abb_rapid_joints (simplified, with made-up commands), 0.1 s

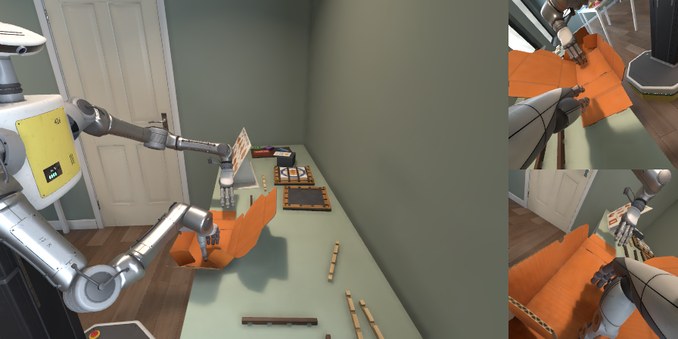R joints 31 14 -52 94 45 -65 -19, 528 76 816, -1 -1 -100, 19 98 -1, 80, tips 11 3 134, 25 99 136, 6 99 135, -11 100 131. L joints 32 54 -34 72 92 -77 -81, 596 449 839, -1 13 -99, -2 99 13, 39, tips 31 -105 101, 29 -155 104, 5 -165 110, -19 -156 106. Torso joints 836. Base. Camera 651 -824 1524, 7 92 -39, 100 -9 -2
T_ROB_R: MoveAbsJ [30.5,13.6,-51.8,93.6,44.6,-64.7,-19.5], v10, fine, tool0;
T_ROB_R: g_MoveTo 79.9;
T_ROB_R: Set_thumb [10.8,3.1,134.0];
T_ROB_R: Set_index [25.0,99.0,135.6];
T_ROB_R: Set_middle [6.3,99.5,135.3];
T_ROB_R: Set_ring [-11.1,100.1,131.0];
T_ROB_L: MoveAbsJ [32.4,53.6,-34.2,72.2,91.6,-76.8,-81.1], v10, fine, tool0;
T_ROB_L: g_MoveTo 39.2;
T_ROB_L: Set_thumb [30.5,-104.9,100.7];
T_ROB_L: Set_index [29.1,-155.4,104.0];
T_ROB_L: Set_middle [5.0,-165.2,110.2];
T_ROB_L: Set_ring [-18.7,-156.2,105.5];
Set_torso [836.0];
Set_base [0.0,0.0,0.0];

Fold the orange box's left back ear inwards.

T_ROB_R: MoveAbsJ [29.7,13.1,-52.5,90.6,44.3,-61.7,-21.5], v150, fine, tool0;
T_ROB_R: g_MoveTo 80.5;
T_ROB_R: Set_thumb [11.2,2.5,133.3];
T_ROB_R: Set_index [24.9,98.7,135.6];
T_ROB_R: Set_middle [6.3,100.0,135.1];
T_ROB_R: Set_ring [-11.2,100.8,131.1];
T_ROB_L: MoveAbsJ [32.4,53.5,-34.3,72.2,91.4,-76.7,-81.0], v10, fine, tool0;
T_ROB_L: g_MoveTo 39.1;
T_ROB_L: Set_thumb [30.3,-105.6,100.5];
T_ROB_L: Set_index [29.2,-155.1,104.5];
T_ROB_L: Set_middle [5.0,-165.3,110.1];
T_ROB_L: Set_ring [-18.9,-156.2,105.6];
Set_base [0.0,0.1,0.0];
